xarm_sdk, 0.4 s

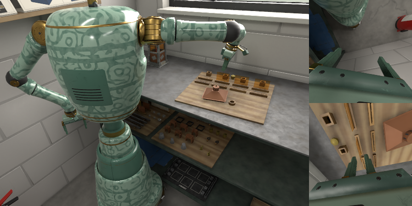R 395 -596 974, 7 18 -98, -92 39 1, 24. L 131 324 646, 1 1 -100, -56 83 0, 110. Base. Camera -817 -393 1497, 82 16 -54, 16 -99 -6
right.set_servo_cartesian([394.7, -596.1, 973.5, 179.6, 11.1, -112.9])
right.set_gripper_position(185)
left.set_servo_cartesian([131.1, 323.9, 646.3, 179.7, 0.5, -146.1])
left.set_gripper_position(850)
base.move(0.0, 0.0, 0.0)

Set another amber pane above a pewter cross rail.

right.set_servo_cartesian([394.9, -596.0, 970.6, 179.7, 11.0, -112.9])
left.set_servo_cartesian([131.2, 324.2, 646.1, 179.7, 0.5, -146.1])
